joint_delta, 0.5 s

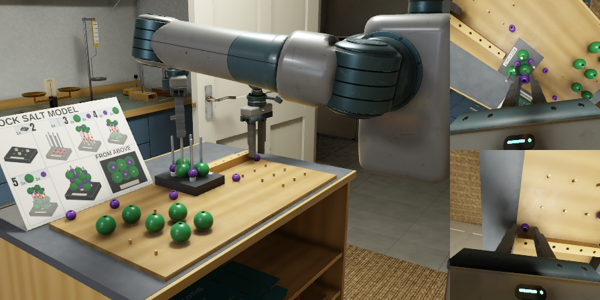R joints 89 44 -104 82 -89 75 -142, 682 -344 46, 0 0 -100, 0 100 0, 44. L joints 98 8 -99 66 -80 86 -78, 711 0 184, -1 0 -100, -70 71 0, 24. Torso joints 751. Base. Camera -219 942 502, 61 -75 -27, -78 -63 -2

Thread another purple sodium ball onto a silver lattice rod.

R487497495492495485497479 L445498474501465447504497 B500500500
